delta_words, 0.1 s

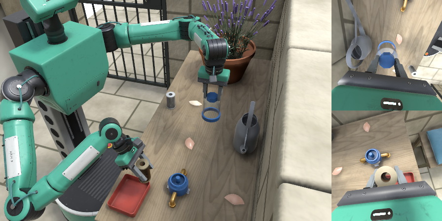R -111 819 597, 51 84 -22, -39 0 -92, 45. L 150 694 860, 1 100 0, -94 1 35, 44. Camera 974, -3 66 75, 100 5 0

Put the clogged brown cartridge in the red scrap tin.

R left 48 down 18 near 9 cw 2 close 10 L right 0 tipaway 0 close 10
